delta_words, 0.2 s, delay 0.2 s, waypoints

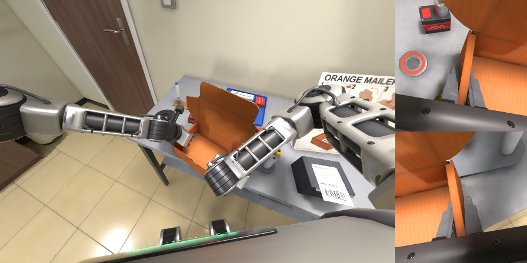R 136 460 204, 41 77 49, 77 0 -64, 11. L -33 459 345, 41 77 50, 77 1 -64, 9. Base. Head -8 52. Camera 492, 0 78 62, 100 0 0

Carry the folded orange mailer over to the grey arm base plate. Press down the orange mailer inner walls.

R down 2 away 1 tipaway 0 open 5 L down 4 tipaway 0 open 7 B500500500
